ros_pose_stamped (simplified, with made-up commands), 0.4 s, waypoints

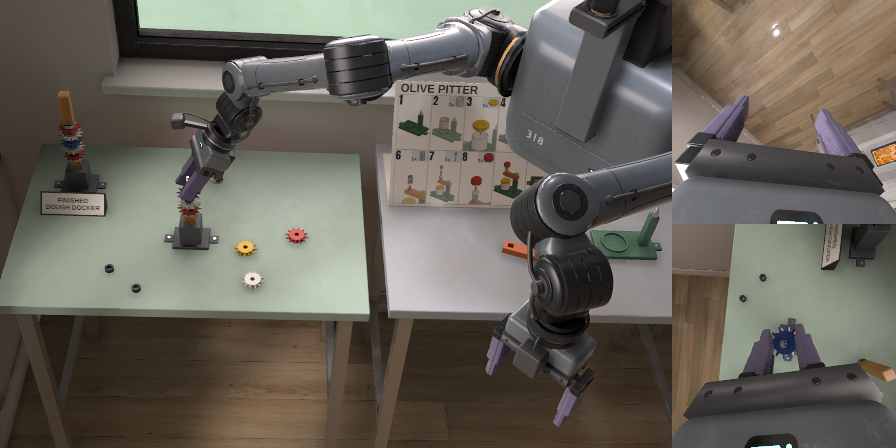R 482 -580 154, 46 -26 -85, -50 -87 0, 32. L 593 245 461, 0 0 -100, 0 100 0, 94. Base. Camera 1263 458 1390, -54 -44 -72, -69 72 7
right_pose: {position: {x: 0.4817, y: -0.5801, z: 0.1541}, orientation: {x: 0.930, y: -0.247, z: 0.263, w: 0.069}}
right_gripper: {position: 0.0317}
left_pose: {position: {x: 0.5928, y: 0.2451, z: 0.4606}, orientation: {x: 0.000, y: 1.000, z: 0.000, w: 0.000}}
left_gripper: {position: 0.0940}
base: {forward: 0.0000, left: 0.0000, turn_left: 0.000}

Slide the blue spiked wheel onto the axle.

right_pose: {position: {x: 0.4811, y: -0.5795, z: 0.1464}, orientation: {x: 0.931, y: -0.248, z: 0.260, w: 0.067}}
right_gripper: {position: 0.0467}
left_pose: {position: {x: 0.5930, y: 0.2449, z: 0.4607}, orientation: {x: 0.000, y: 1.000, z: 0.000, w: 0.001}}
base: {forward: 0.0000, left: 0.0001, turn_left: 0.000}
